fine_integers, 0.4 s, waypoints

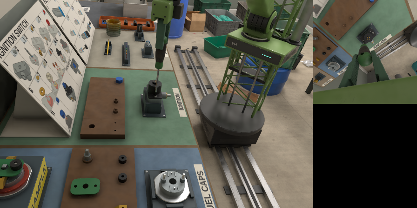R 1063 60 242, 0 0 -100, -93 -37 0, 32. Base. Camera 1637 496 559, -65 -48 -59, -65 75 11
106317,5966,24195,25975,-17618,-46,3239,0,0,0

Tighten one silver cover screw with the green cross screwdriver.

106317,5966,23895,26353,-17047,-45,36,3,0,-1
